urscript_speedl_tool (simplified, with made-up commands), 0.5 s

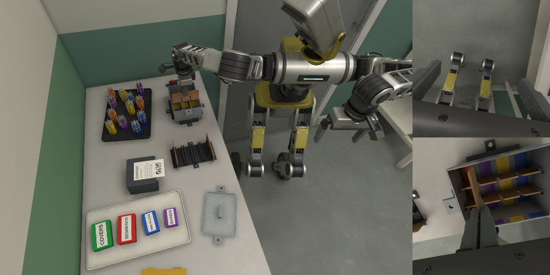R -81 787 799, 0 100 0, -24 0 97, 1. L 412 634 451, 0 100 0, -100 0 0, 110. Base. Camera 934, 1 81 58, 100 -1 0

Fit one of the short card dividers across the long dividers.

right: speedl(in_tool([0.000, -0.003, 0.085, 0.00, 0.00, 0.00]), a=5)
right: rq_move(255)
left: speedl(in_tool([0.000, 0.000, 0.000, 0.00, 0.00, 0.00]), a=5)
left: rq_move(0)
set_base([0.000, 0.000, 0.000])
